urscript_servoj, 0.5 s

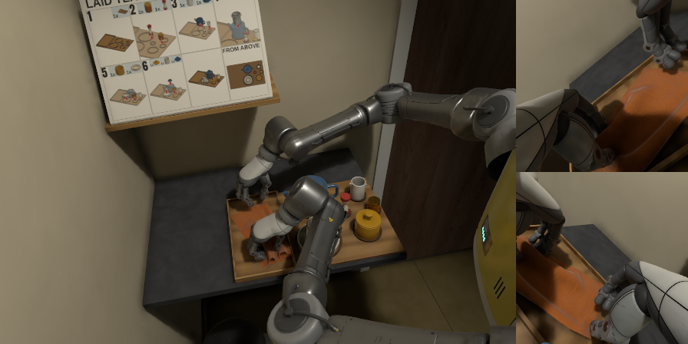R joints 34 59 -43 105 62 -52 7, 653 -305 934, 0 0 -100, 79 61 0, 24, tips 15 30 134, 25 71 135, 7 71 135, -11 71 131. L joints 64 3 -83 85 28 -101 115, 580 -149 906, 1 2 -100, -93 -36 -2, 24, tips 15 -30 134, 25 -70 135, 6 -71 135, -11 -71 131. Torso joints 814. Base. Camera 368 418 1744, 26 -70 -67, -96 -25 -11
servoj([0.5984, 1.0377, -0.7519, 1.8255, 1.0759, -0.9122, 0.1225]) # right
rq_move(196) # right
set_thumb([0.015, 0.030, 0.134]) # right
set_index([0.025, 0.071, 0.135]) # right
set_middle([0.007, 0.071, 0.135]) # right
set_ring([-0.011, 0.071, 0.131]) # right
servoj([1.1230, 0.0503, -1.4529, 1.4872, 0.4953, -1.7625, 2.0136]) # left
rq_move(195) # left
set_thumb([0.015, -0.030, 0.134]) # left
set_index([0.025, -0.070, 0.135]) # left
set_middle([0.006, -0.071, 0.135]) # left
set_ring([-0.011, -0.071, 0.131]) # left
set_torso([0.814])
set_base([0.000, 0.000, 0.0000])

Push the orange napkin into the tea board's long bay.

servoj([0.5989, 1.0370, -0.7523, 1.8235, 1.0767, -0.9120, 0.1212]) # right
set_thumb([0.015, 0.031, 0.134]) # right
servoj([1.1332, 0.0948, -1.4715, 1.5010, 0.4908, -1.6891, 1.9512]) # left
rq_move(198) # left
set_thumb([0.015, -0.032, 0.134]) # left
set_index([0.024, -0.070, 0.135]) # left
set_middle([0.006, -0.070, 0.136]) # left
set_base([0.000, 0.000, 0.0001])
